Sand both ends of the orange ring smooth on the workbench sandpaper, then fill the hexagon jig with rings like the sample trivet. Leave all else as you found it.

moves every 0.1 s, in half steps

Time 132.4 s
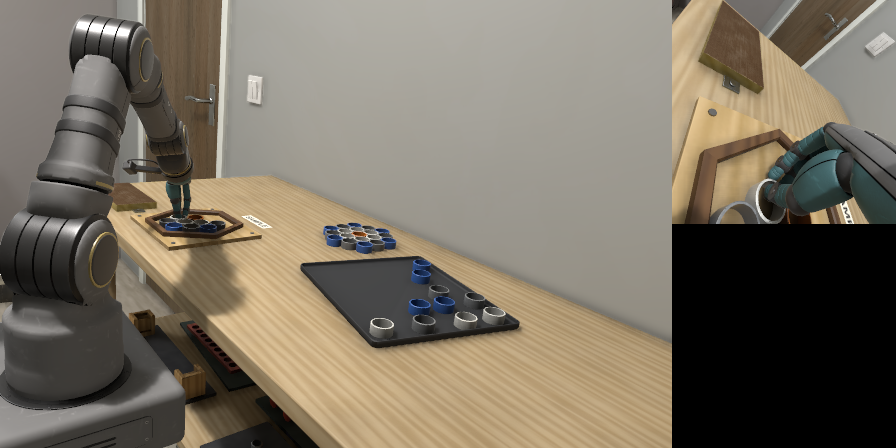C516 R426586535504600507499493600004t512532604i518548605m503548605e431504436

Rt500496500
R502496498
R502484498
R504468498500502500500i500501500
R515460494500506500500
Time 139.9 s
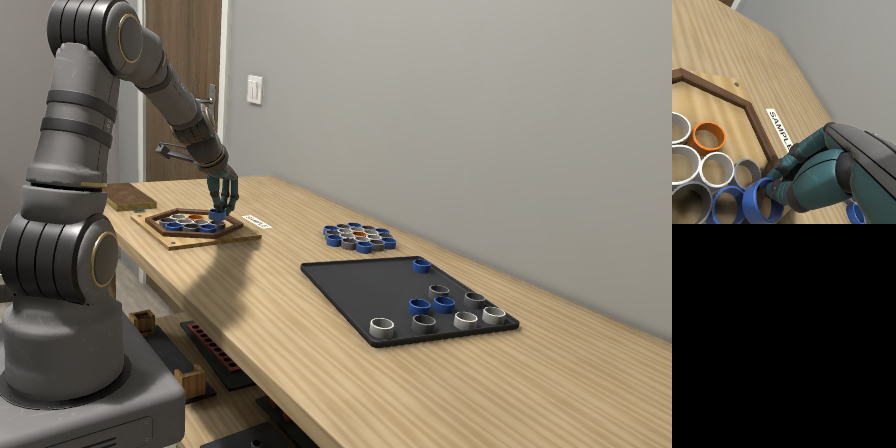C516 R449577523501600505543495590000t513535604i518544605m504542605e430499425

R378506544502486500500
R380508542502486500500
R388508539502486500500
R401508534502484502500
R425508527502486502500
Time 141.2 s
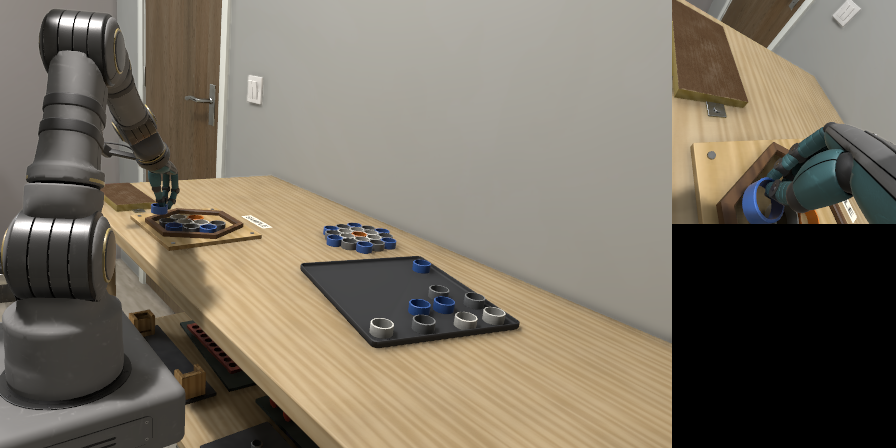C516 R418580534501600507529493595000t513535604i518544605m504542605e423503434

R504498498
hold
hold
hold
R504502498502500496500
R506506497503500492500
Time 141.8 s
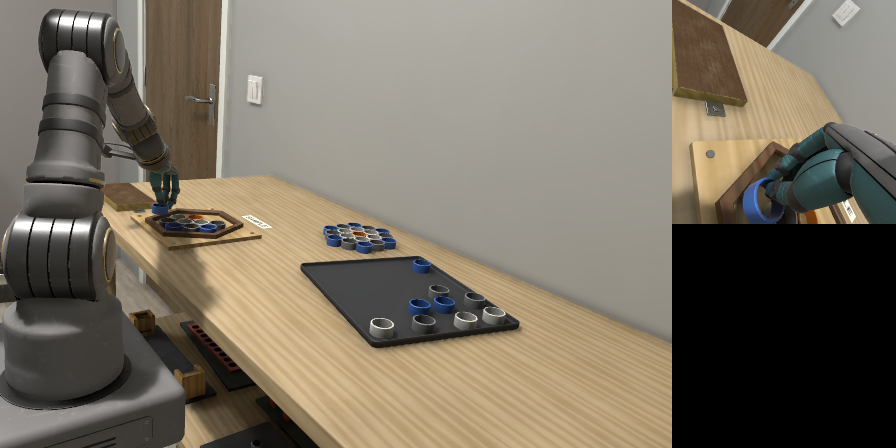C516 R419580534502600507529492595000t513535604i518544605m504542605e423503433

R504512498503500492500
R504512498
R506510499
R506506499
R506506499
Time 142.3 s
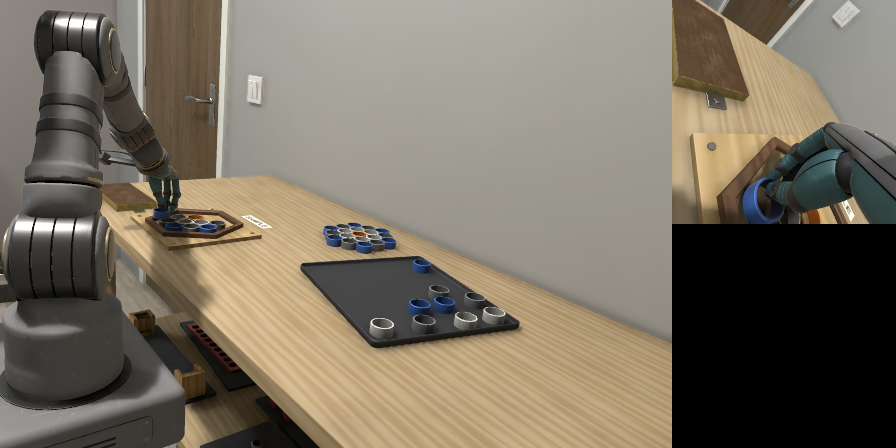C516 R420583534505600508529490595000t513535604i518544605m504542605e421504434

R504508500
R502512498
R502514498t500506498i499496499
R502512498t500502500i500499500m500499500
R502506498t500499500i500501500m500501500
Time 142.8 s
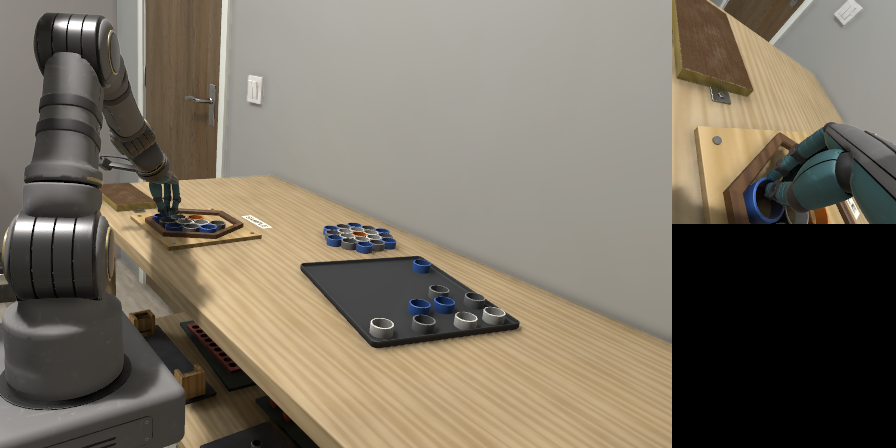C516 R420586534505600508529491595000t512534604i518545605m504543606e420504435

Rt500499500m500502500
Rt500498500i500502500m500502500
Rt500498500i500503500m500503500
Rt500495500i500505500m500506500
Ri500504500m500506500
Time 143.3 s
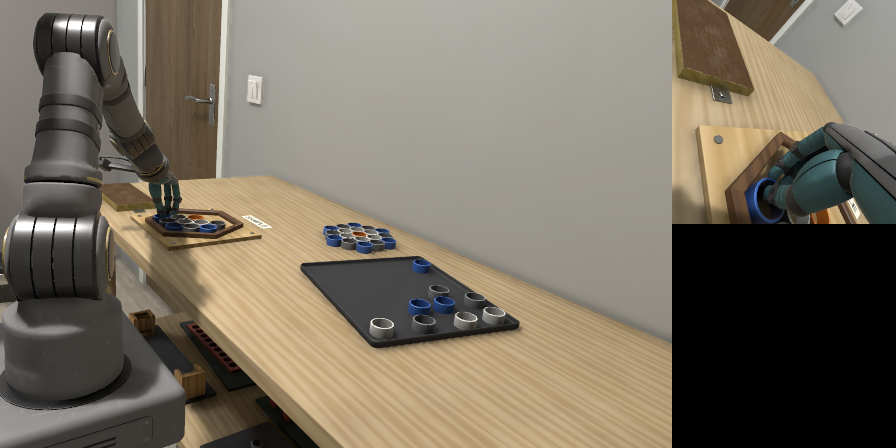C516 R420586533505600508529491595005t512531604i518549605m504548605e420504435

hold
R502496500
R502484500
R504470498500502500500t500499500
R513460488500506500500
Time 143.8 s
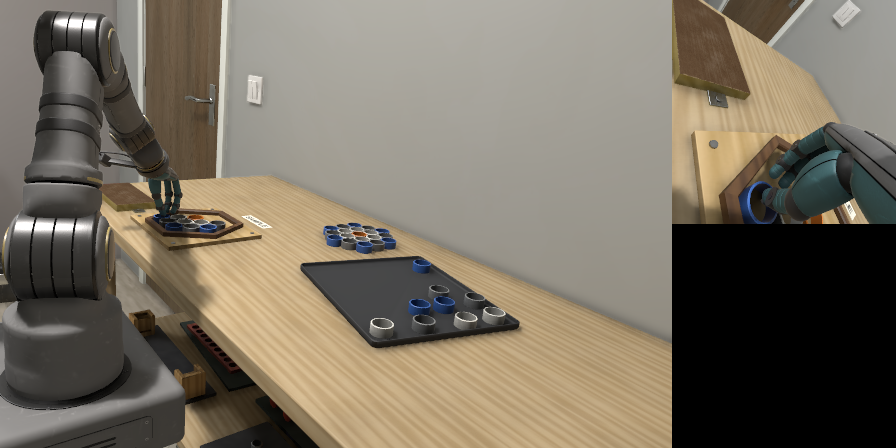C516 R420583533505600508529490595010t512528604i518551605m504551606e421504434

R526464479498512500500
R550472466498514502500
R574482457498514502500
R597488449500512502500
R608490443500512500500
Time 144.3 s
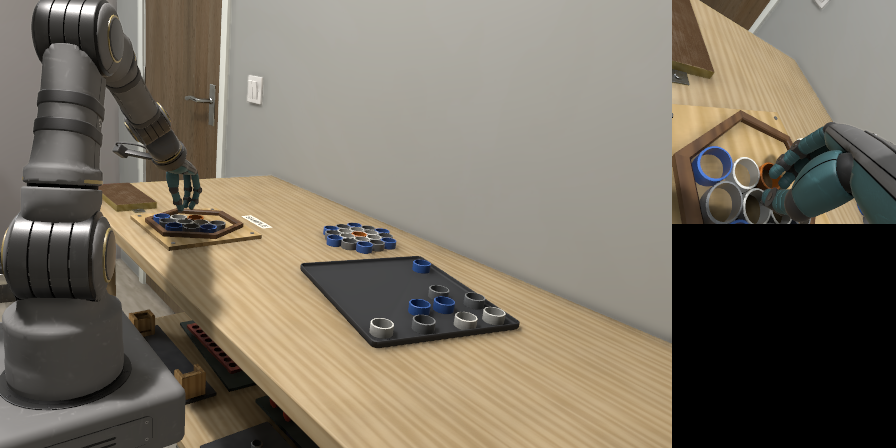C516 R433578525505600508538491592010t512528604i518551605m504551606e424500427

R614494439498512500500
R614494437498512500500
R613496435498514502500
R611496433498514502500
R609496431498514502500
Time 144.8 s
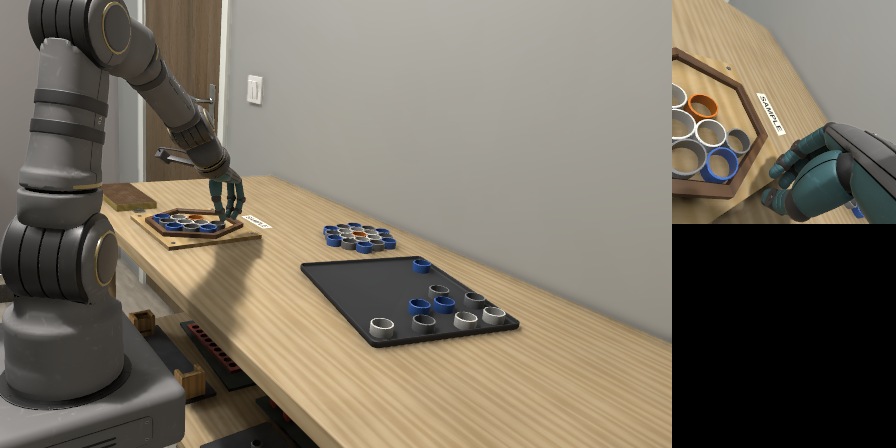C516 R458577511504600506547493588010t512528604i518551605m504551606e430497417

R608498427498516500500
R606500423500516500500
R604500420498518500500
R601500418498518502500
R599500414498520502500
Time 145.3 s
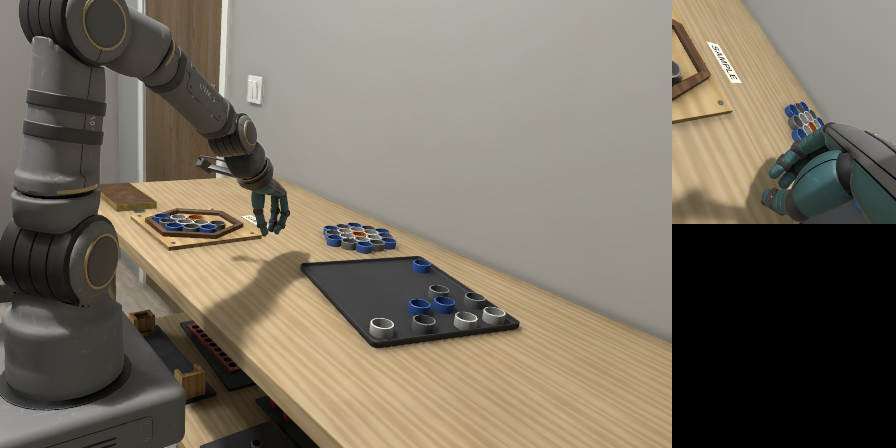C516 R480577494504600505558494581010t512528604i518551605m504551606e432495409

R596502410498522502500
R594504407498522502500
R592506403498524502500
R591506399498524502500
R589506395498526500500
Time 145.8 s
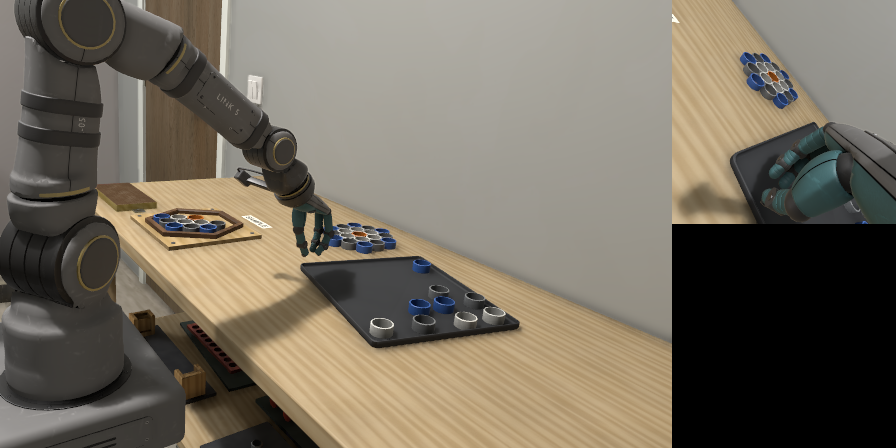C516 R500578473503600504571495570010t512528604i518551605m504551606e433495404

R586506393498526502500
R584508392496528502500
R584508390496530502500
R583510386496530502500
R582512386498530502500
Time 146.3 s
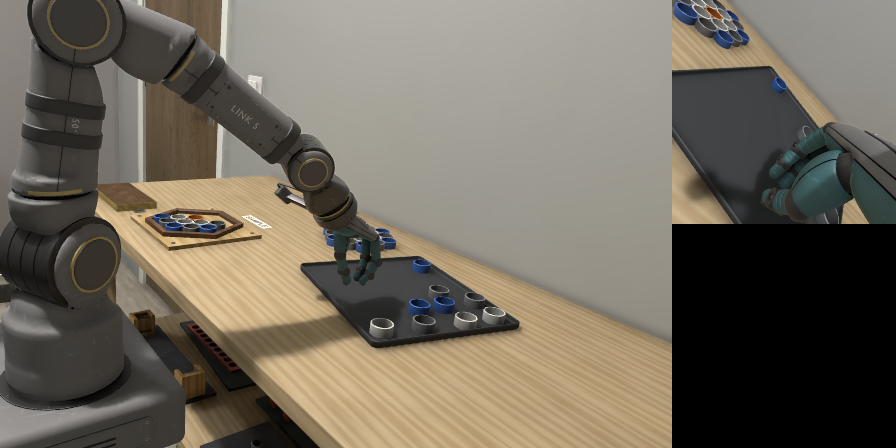C516 R518579449502600502585498553010t512528604i518551605m504551606e434495403

R574512393498530502500
R565512404498532502500
R550510426498528500500
R534510448498522500500e515504526
R519506472498514500500
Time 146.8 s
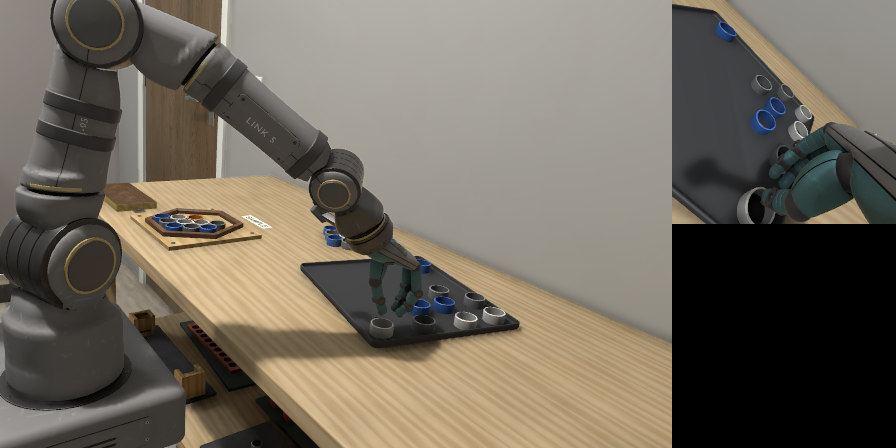C516 R530582431500600501594499535010t512528604i518551605m504551606e439496408

hold
hold
hold
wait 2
R500500502
hold
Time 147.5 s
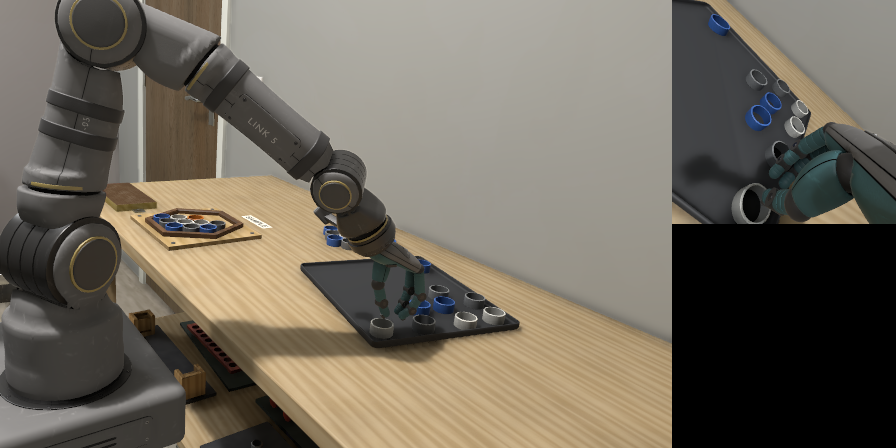C516 R531582431500600500594500533010t512528604i518551605m504551606e439496410

R500502502
hold
hold
hold
R502506500
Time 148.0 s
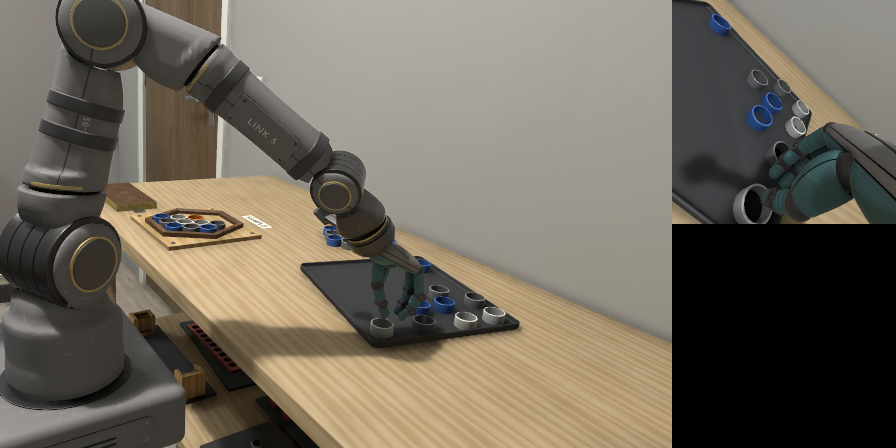C516 R530582431500600500594500533010t512528604i518551605m504551606e439496410

R502514500
R502520500
R502520500t500502500i500497500m500497500
R500518502t500505500i500495500m500494500
R500514500i500495500
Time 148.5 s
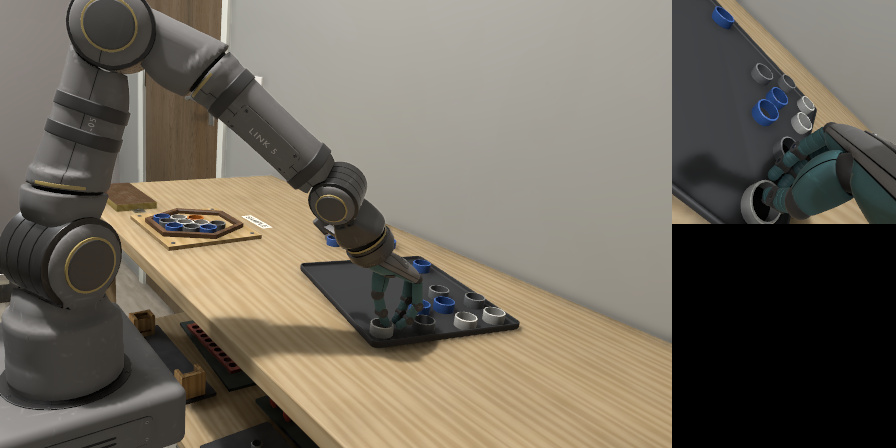C516 R531586431500600500594500533005t512530604i518548606m504547606e441497412

Rt500505500i500494500m500494500
R502502500t500504500i500495500m500495500
Rt500504500
R502496502t500502499i499497499m500499499
R500484500t501506497i499495498m500498498
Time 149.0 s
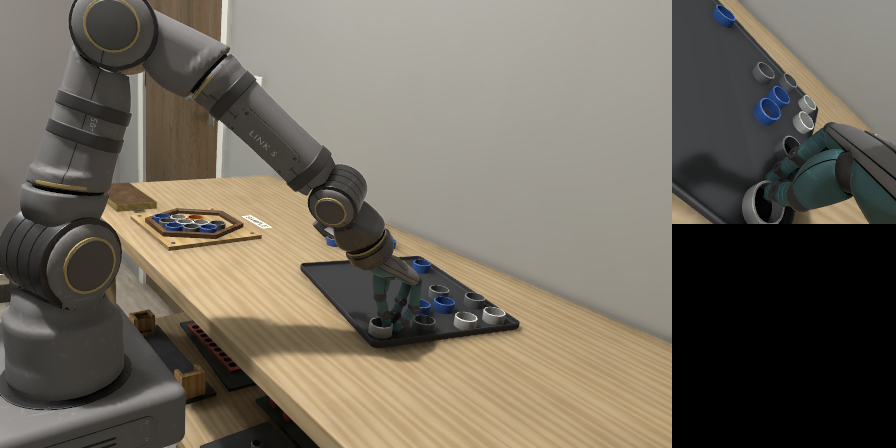C516 R531587431500600500594500533000t512533605i518543606m503543606e442497412

R498470502500498500500t501510496i499494497m500497498
R491462509500492500500
R481464524500484500500
R463472549502478500500i499494498
R444480571502474500500
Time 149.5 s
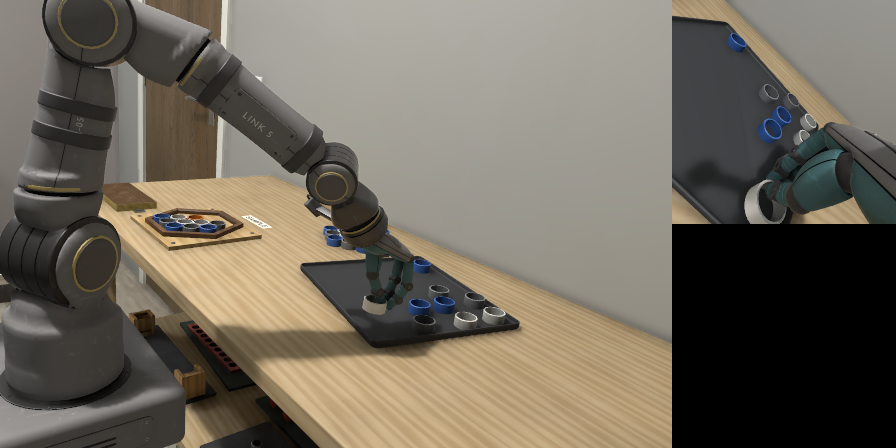C516 R526580436501600501591499542000t512534604i517543605m503543605e437496407

R428484591502470500500
R417488600502470500500
R414490607502470500500
R412492609502470500500
R412492609502470500500
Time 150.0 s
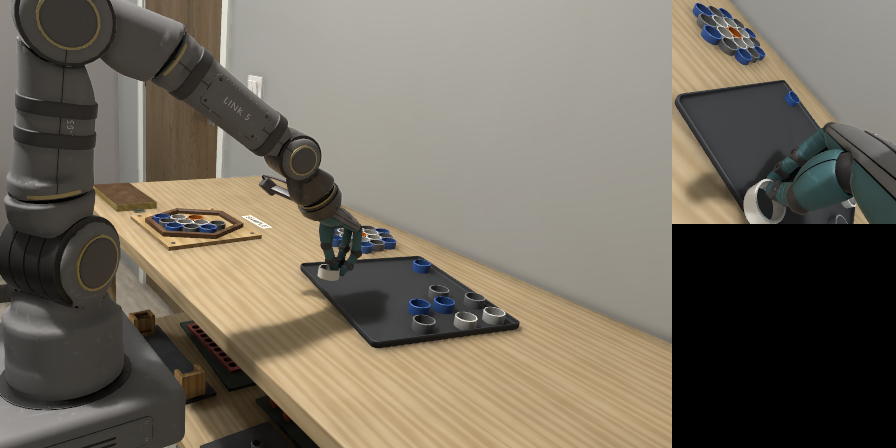C516 R508577459501600502579498561000t512534604i517543606m503543605e433495399

R412494609502470500500
R412496609502470500500
R412498611502470500500
R414498609502470500500
R412498609502470502500
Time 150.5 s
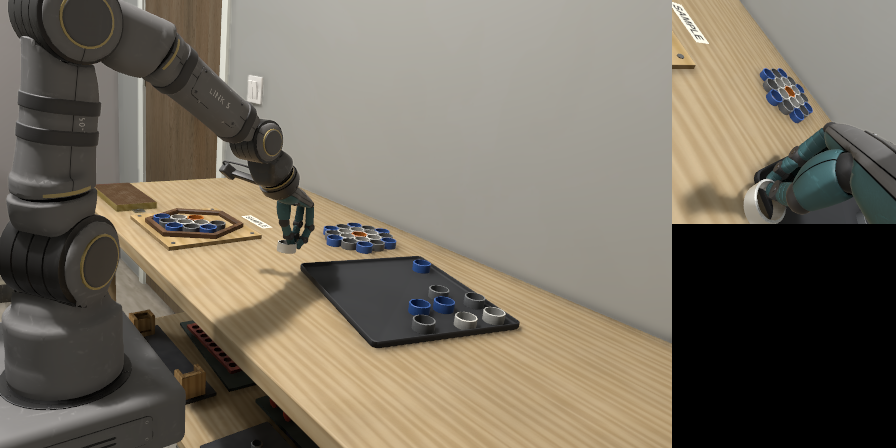C516 R489577483501600503563497577000t512534604i517543606m503543605e432495403

R412500609502470502500
R412500609502470500500
R414502609504470500500
R414504609504470500500
R414506609504472500500
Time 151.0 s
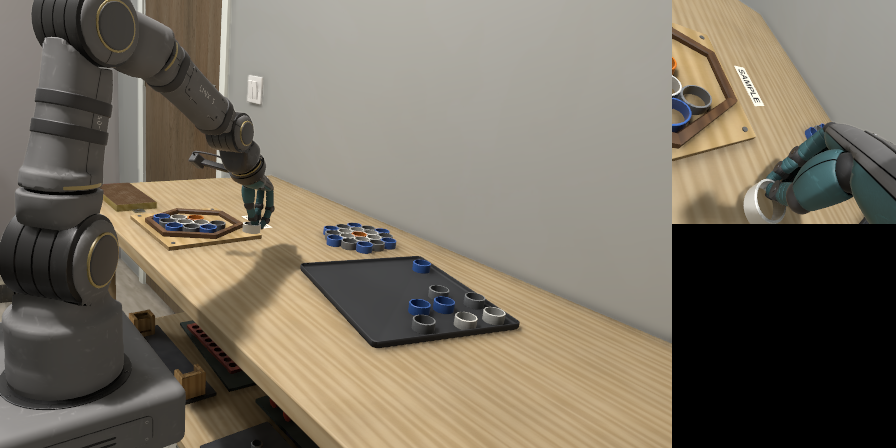C516 R469577507501600504544496590000t512534604i517543606m503543605e432496414

R414506609502472500500
R412506609502470500500
R414508607502470500500
R421508598504470500500e494530569
R431510586504472500500
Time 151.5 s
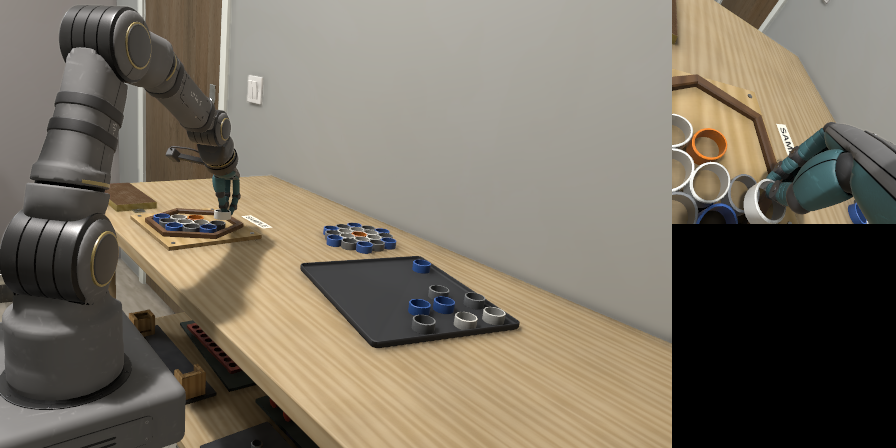C516 R451579530500600505524495597000t512534604i517543606m503543605e431501430

R447508566504474502500
R465506546502480502500
R485502524502488502500
R493500509
hold
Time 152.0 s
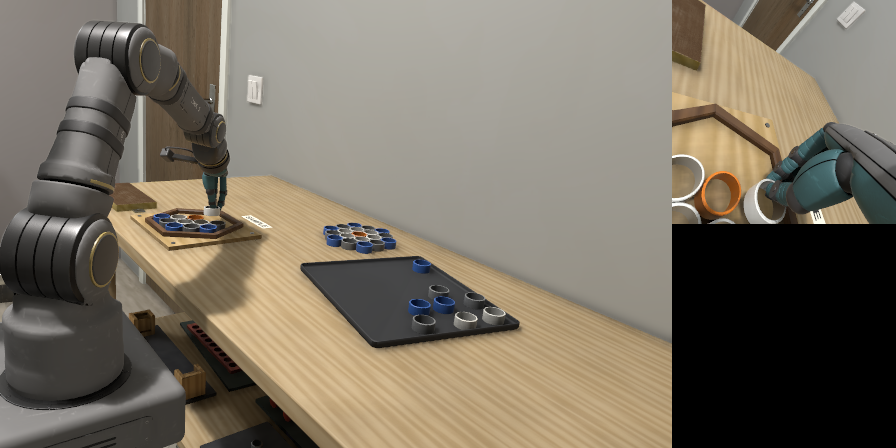C516 R444580538499600507512494599000t512534604i517543606m503543605e432505437

hold
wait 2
Rt500508497i500493497
R504498498
hold
hold
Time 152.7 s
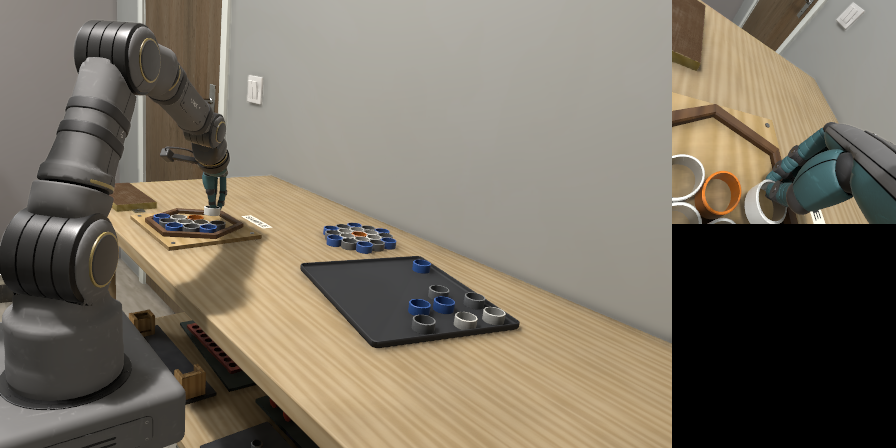C516 R444580538499600507512493599000t512534604i518543605m503543605e432505437

R502498498
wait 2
R502504496508500497500
R500508496516500496500
R500512496516500496500
R502512498
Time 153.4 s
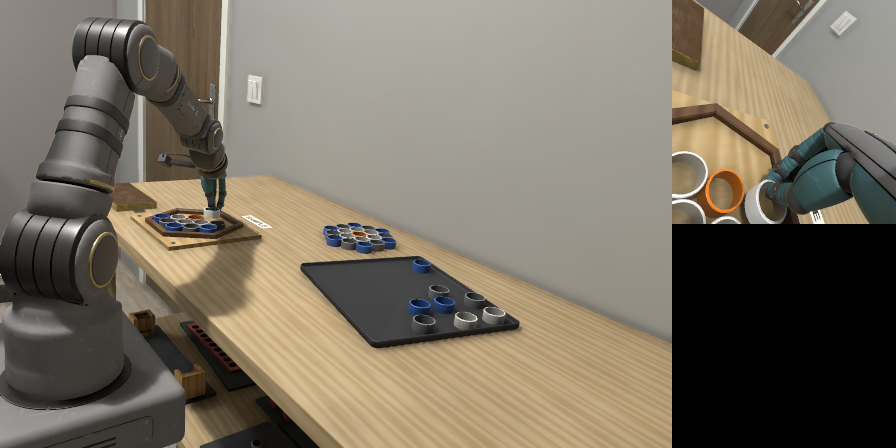C516 R444581538501599513512487598000t512534604i518543605m503543605e432504435

R504510500
R502508498
R502506498
R500508498
R502510498
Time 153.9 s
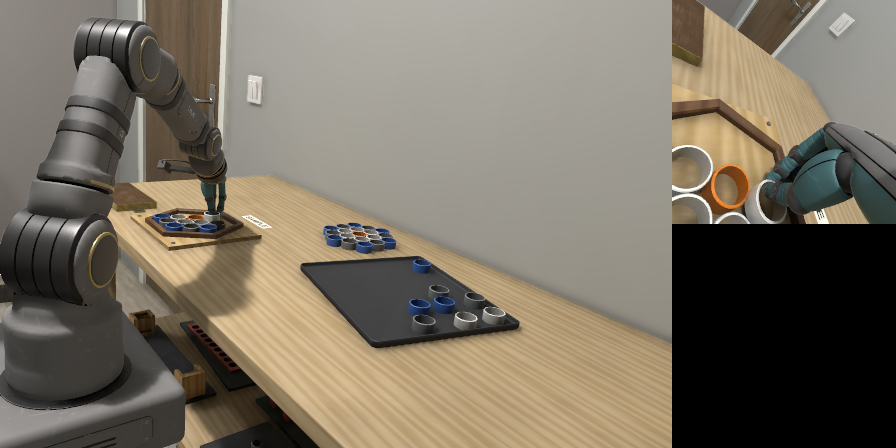C516 R444583538501599514512486598000t512534604i518543605m503543605e433505436

R500514496t501506498i499496498
Rt500502500i500499500m500499500
R500508496t500499500i500501500m500501500
Rt500499500i500501500m500502500
Rt500498500i500501500m500502500
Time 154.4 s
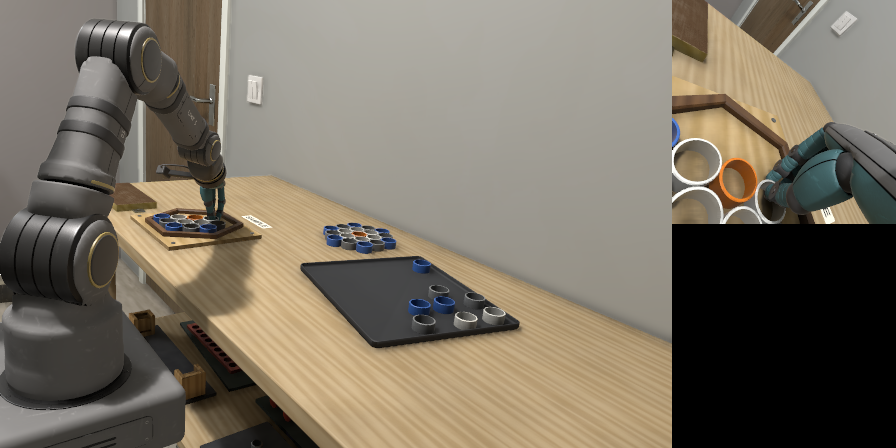C516 R444586537501599514512486598000t512533604i518544606m503544606e433505436

Rt500497500i500502500m500503500
Rt500494500i500506500m500507500
hold
Rt501498500
R502496498t501499500
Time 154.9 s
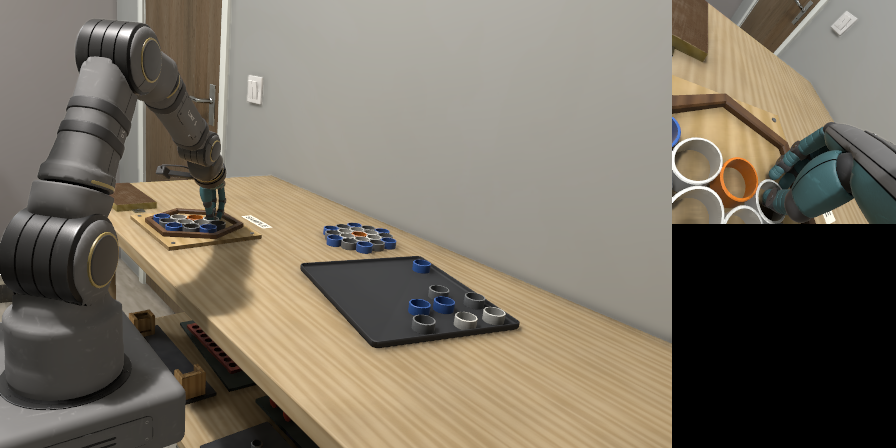C516 R444586537501599514512486598010t512528604i518550606m503551606e433505436

R502482498
R504468498
R513460490500506500500
R528462481498514500500
R550472464498520502500
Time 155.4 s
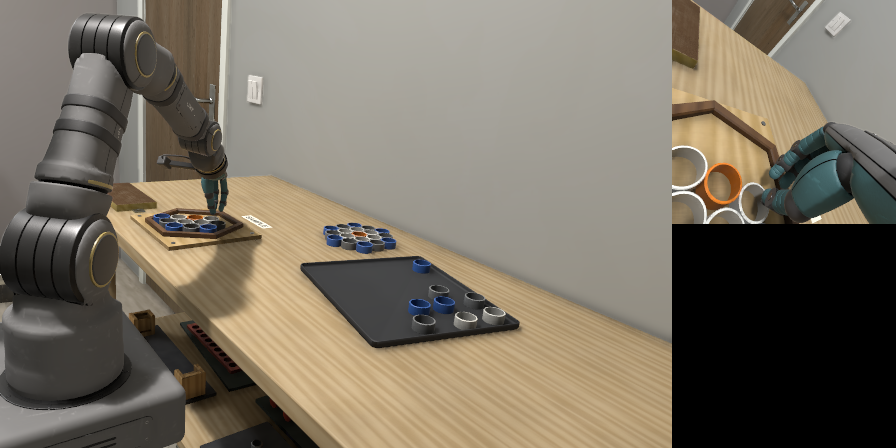C516 R446580536502599514515486598011t513528604i518551606m503551606e431503434

R571480450496524502500
R591488435496524502500
R602490428496524502500
R608494425496524502500
R608494423496524502500
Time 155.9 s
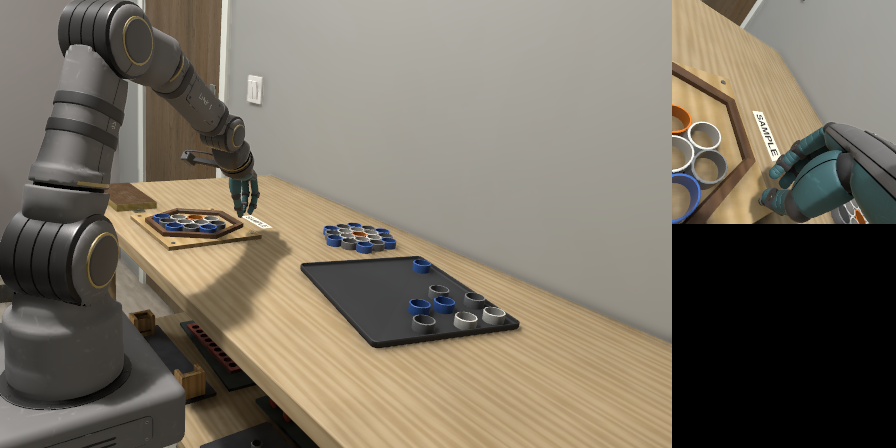C516 R464577523502599512533488594011t513528604i518551606m503551606e434499425

R608496423496524500500
R608496423496524500500
R608498423496524500500
R608500425496524502500
R608500423496524502500
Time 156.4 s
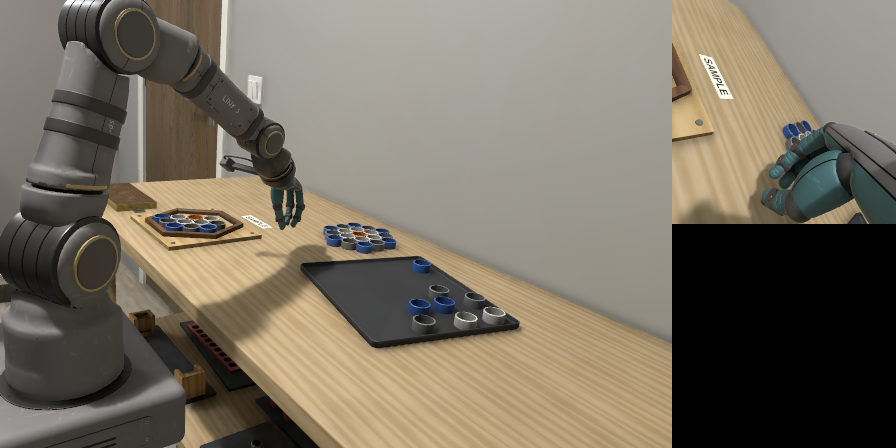C516 R487576506503600509549491587011t513528604i518551606m503551606e437498419

R608502425496524502500
R608502423498524502500
R608504423496524502500
R608504423496526500500
R608504425496526500500
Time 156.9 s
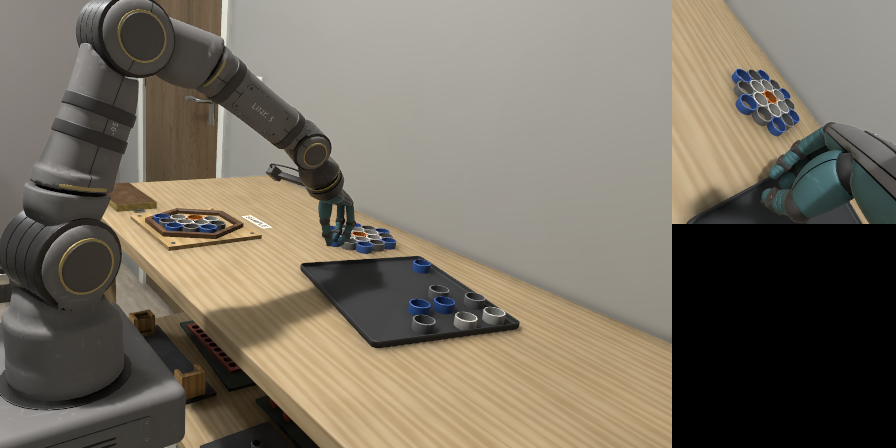C516 R511577489502600506564494576011t513528604i518551606m503551606e442499418

R608506425498526500500
R608508423498524502500
R608510423496524502500
R608510423496524502500e544522519
R606510425496524500500
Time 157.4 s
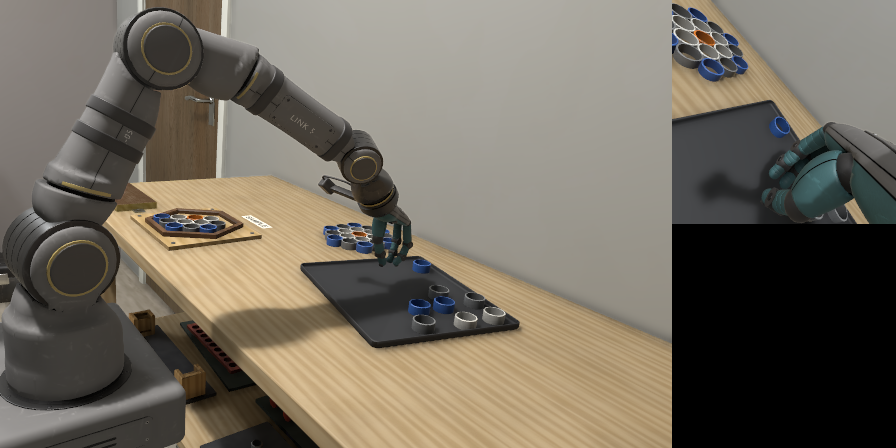C516 R534579473501600503578497563011t513528604i518551606m503551606e451502420

R606510425496524500500
R599510430496524500500
R587512438498524500500
R565510452498520500500
R544508467498516500500
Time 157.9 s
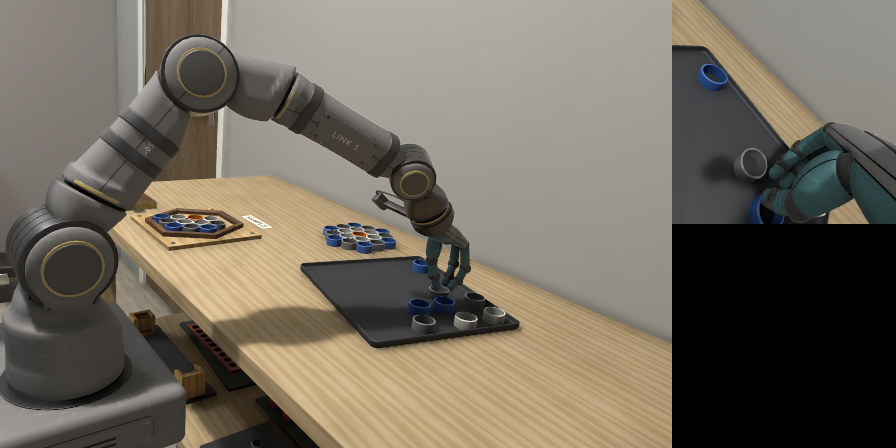C516 R555581458500600501588499548011t513528604i518551606m503551606e462509424

R524504483498510500500
hold
hold
R500500500
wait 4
R498500502
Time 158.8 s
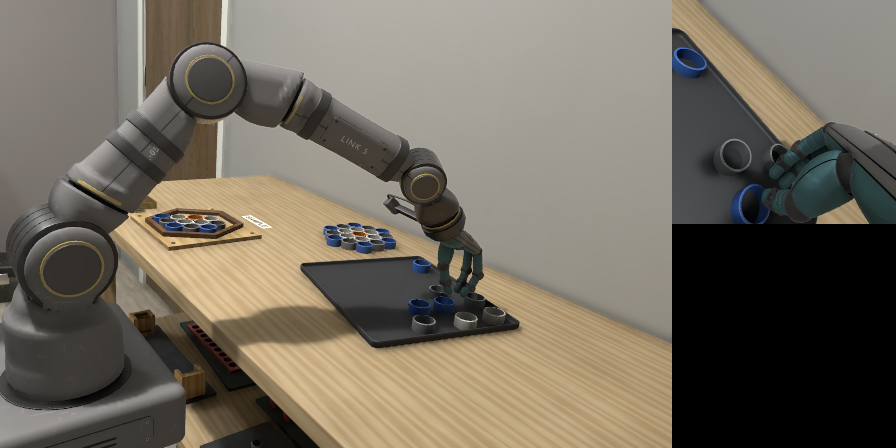C516 R558582456500600500590500544011t513528604i518551606m503551606e463510425

hold
hold
hold
R500508500
R500516500
R500522500
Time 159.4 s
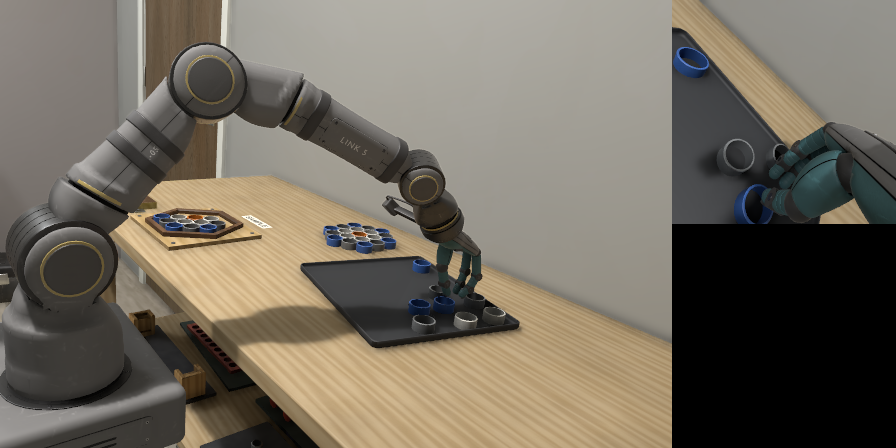C516 R557583456500600500590500545011t513528604i518551606m503551606e463510425

R502520498t500502501i500496500m500496500
R502516498t500504501i500494500m500494500
R502512498t500505500i500494499m500494499
R500508500t500507499i500494499m500494499
Rt500506500m500495500
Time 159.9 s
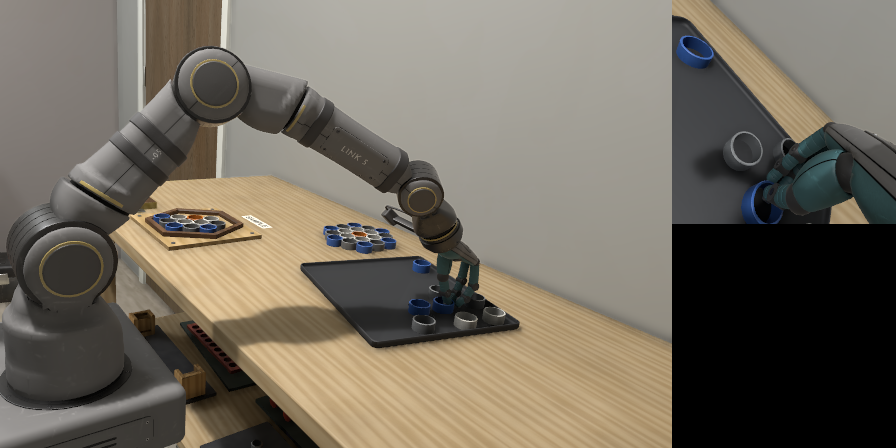C516 R558587456500600500590500544000t513532605i518544605m503545605e465511425

R500500500t500504498m500499499
R500496500t501507497i499495498m501499499
R500484500t501509496i499494497m501499498
R498468500i499493497m500497499
R489460507500492500500
